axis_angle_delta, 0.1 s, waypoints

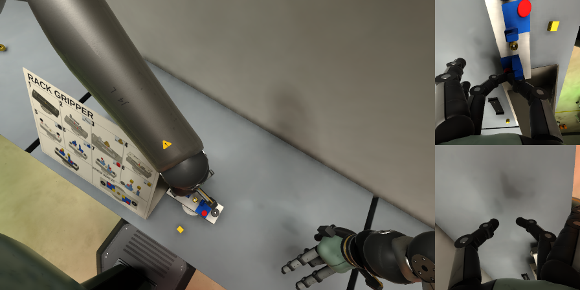R 402 -418 1003, -1 0 -100, -96 27 1, 30, tips 0 -25 145, 23 103 129, 0 23 147, -23 103 129. L 365 -43 958, 4 8 -100, -96 29 -1, 0, tips 0 7 145, 23 -78 145, 0 -5 146, -23 -78 145. Base. Camera 274 -121 1582, 37 10 -93, 51 -85 11

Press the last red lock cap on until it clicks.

right position: 0.0 0.0 0.0; gripper: 3.0; thumb: 0.0 0.0 0.0; index: 0.0 0.0 0.0; middle: 0.0 0.0 0.0; ring: 0.0 0.0 0.0
left position: -0.1 0.1 0.4; rotation: -0.01 0.25 0.97 0.5; thumb: 0.0 -0.9 -0.4; index: 0.0 -0.3 -0.1; middle: 0.0 1.2 -0.6; ring: 0.0 -0.2 -0.1
base: 0.0 0.0 0.0
